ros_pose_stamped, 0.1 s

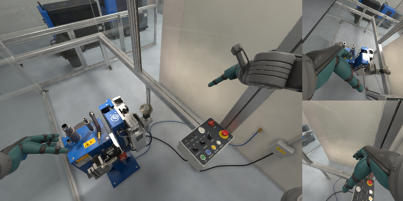R 391 -505 471, 56 5 -83, 5 -100 -2, 96, tips 15 -12 123, 21 106 124, 4 106 125, -13 107 122. L 544 91 390, -9 -76 -64, -88 -25 41, 96, tips 15 12 123, 21 -106 124, 4 -106 125, -13 -107 122. Base. Head -36 50. Camera 222 -46 820, 52 -38 -76, -59 -81 0
right_pose: {position: {x: 0.3912, y: -0.5049, z: 0.4708}, orientation: {x: -0.956, y: -0.020, z: -0.293, w: 0.019}}
right_gripper: {position: 0.0960}
right_thumb: {thumb_x: 0.0149, thumb_y: -0.0120, thumb_z: 0.1231}
right_index: {index_x: 0.0211, index_y: 0.1056, index_z: 0.1243}
right_middle: {middle_x: 0.0039, middle_y: 0.1063, middle_z: 0.1253}
right_ring: {ring_x: -0.0126, ring_y: 0.1067, ring_z: 0.1216}
left_pose: {position: {x: 0.5438, y: 0.0909, z: 0.3896}, orientation: {x: 0.768, y: -0.480, z: 0.181, w: 0.383}}
left_gripper: {position: 0.0960}
left_thumb: {thumb_x: 0.0150, thumb_y: 0.0119, thumb_z: 0.1231}
left_index: {index_x: 0.0211, index_y: -0.1056, index_z: 0.1242}
left_middle: {middle_x: 0.0040, middle_y: -0.1062, middle_z: 0.1253}
left_ring: {ring_x: -0.0126, ring_y: -0.1069, ring_z: 0.1215}
base: {forward: 0.0000, left: 0.0000, turn_left: 0.000}
head: {pan: -0.634, tilt: 0.871}

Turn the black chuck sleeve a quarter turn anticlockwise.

right_pose: {position: {x: 0.3985, y: -0.4952, z: 0.4599}, orientation: {x: -0.954, y: -0.020, z: -0.298, w: 0.020}}
left_pose: {position: {x: 0.5438, y: 0.0910, z: 0.3896}, orientation: {x: 0.768, y: -0.480, z: 0.181, w: 0.383}}
